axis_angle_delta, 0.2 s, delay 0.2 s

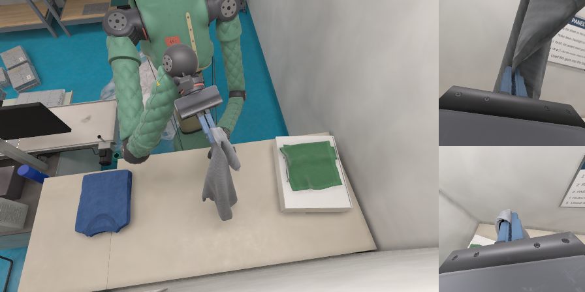R 826 -84 811, 88 7 -47, 8 -100 0, 3. L 790 -37 426, 94 -26 23, -27 -96 0, 4. Base. Camera 1101 -158 1313, -44 14 -89, 36 93 -3

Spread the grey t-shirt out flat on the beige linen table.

right position: -0.1 0.4 0.1; rotation: -0.39 -0.77 0.51 0.1; gripper: 0.0
left position: 0.0 0.3 0.0; rotation: -0.84 -0.24 0.48 0.2; gripper: 0.0
base: 0.0 0.0 0.0
